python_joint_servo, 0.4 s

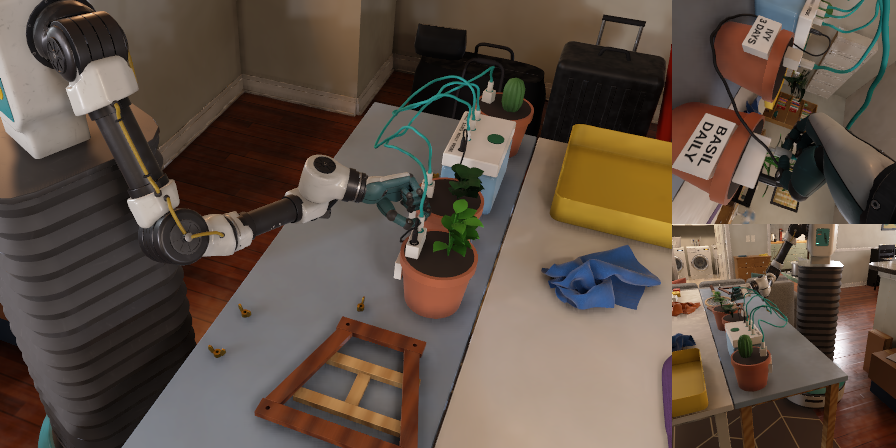R joints -5 29 87 -47 -44 11, 433 -529 980, 10 -93 -35, 99 8 6, 0, tips 16 36 106, 19 58 108, 6 45 63, -10 43 56, -22 42 51. Torso joints 451. Base. Camera -434 -1177 1844, 54 56 -63, 73 -68 2
arm.servo_j([-0.081, 0.500, 1.518, -0.817, -0.765, 0.186])
arm.gripper.move(0.000)
arm.move_thumb(0.016, 0.036, 0.106)
arm.move_index(0.019, 0.058, 0.108)
arm.move_middle(0.006, 0.045, 0.063)
arm.move_ring(-0.010, 0.043, 0.056)
arm.move_little(-0.022, 0.042, 0.051)
torso.move(0.451)
base.move(0.000, 0.000, 0.000)

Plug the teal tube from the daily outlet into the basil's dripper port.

arm.servo_j([-0.099, 0.505, 1.463, -0.927, -0.714, 0.355])
arm.move_thumb(0.022, 0.063, 0.085)
arm.move_index(0.025, 0.030, 0.085)
arm.move_little(-0.021, 0.042, 0.051)
